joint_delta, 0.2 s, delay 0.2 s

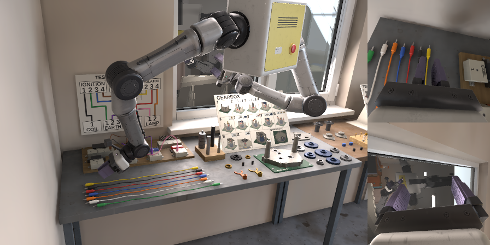R joints -33 6 -35 139 34 18 6, 282 -64 1185, 85 20 48, -52 38 76, 94. L joints 45 62 -117 90 1 -76 -23, 317 572 813, 37 75 -54, 90 -44 0, 17. Torso joints 501. Base. Camera -616 1082 1411, 65 -67 -35, -71 -70 3

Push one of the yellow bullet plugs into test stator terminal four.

R500502500499500503501500 L500478494392510590503500 T501 B500500500
